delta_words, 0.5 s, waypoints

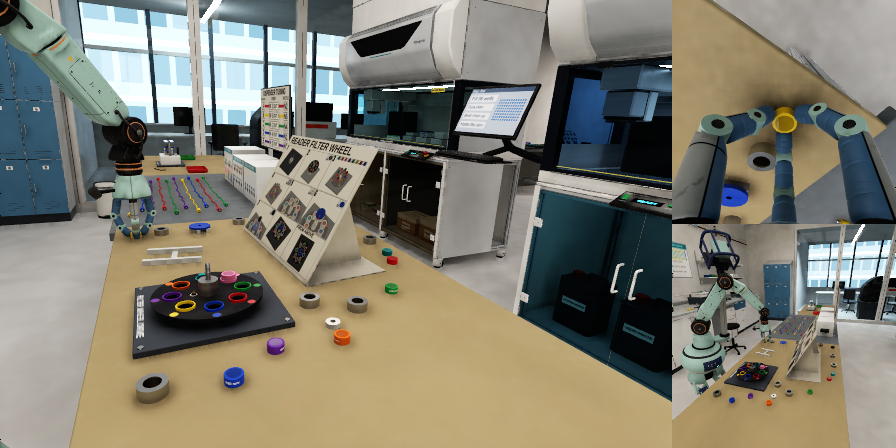R -505 312 973, 0 100 1, -47 -1 88, 22, tips 0 -19 147, 17 10 147, -16 9 147. Base. Camera 328, 1 27 96, 100 -4 0

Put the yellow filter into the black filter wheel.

R right 2 up 13 near 4 close 18t500511495i486492493m515491492
